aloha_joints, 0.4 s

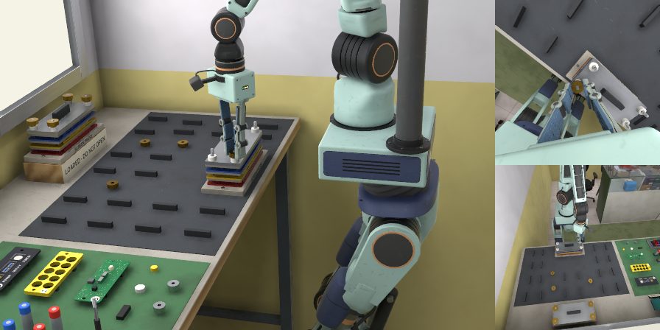R joints -57 7 -41 141 9 34 132, 306 88 108, 0 0 -100, 83 -55 0, 25. Torso joints 393. Base. Camera -194 1584 776, 27 -87 -41, -96 -28 -5
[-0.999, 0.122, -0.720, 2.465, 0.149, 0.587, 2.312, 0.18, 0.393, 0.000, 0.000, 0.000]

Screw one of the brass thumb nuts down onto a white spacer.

[-0.999, 0.122, -0.721, 2.465, 0.149, 0.587, 2.319, 0.27, 0.393, 0.000, 0.000, 0.000]
